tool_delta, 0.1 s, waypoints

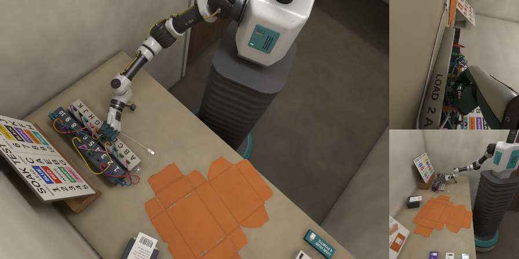R -288 1165 457, -72 44 -54, 50 -23 -84, 0, tips 14 40 106, 19 53 107, 7 45 63, -10 43 56, -22 41 51. Base. Camera 2041, 10 91 40, 99 -11 0

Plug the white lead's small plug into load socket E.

R500498499500500500501t505508495i502490495m500500500r500500500l501500501 B500500499
